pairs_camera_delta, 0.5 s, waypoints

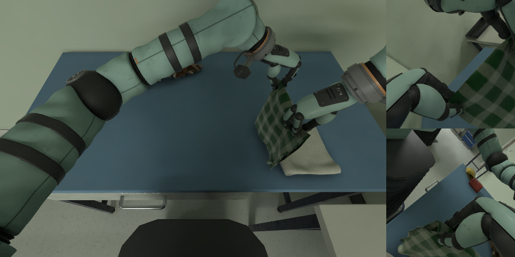R 213 4 368, 4 52 85, -100 2 4, 0, tips 13 29 106, 18 41 105, 2 42 106. L 214 -108 435, 26 50 83, -97 13 22, 0, tips 13 -31 105, 18 -42 105, 5 -42 106. Base. Head 0 48. Camera 1298, 0 -52 -86

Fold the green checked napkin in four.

R: position x=+6 y=+5 z=+0 rotation rx=+0.1 ry=+0.4 rz=-0.8 grip=-1 thumb thumb_x=+4 thumb_y=+34 thumb_z=-16 index index_x=-3 index_y=-18 index_z=-9 middle middle_x=+2 middle_y=-12 middle_z=-6 | L: position x=+5 y=+5 z=+1 rotation rx=+0.0 ry=+0.1 rz=-0.1 thumb thumb_x=+3 thumb_y=-30 thumb_z=-15 index index_x=-2 index_y=+19 index_z=-10 middle middle_x=+0 middle_y=+11 middle_z=-6 | base forward=+0 left=+0 turn_left=+0.0
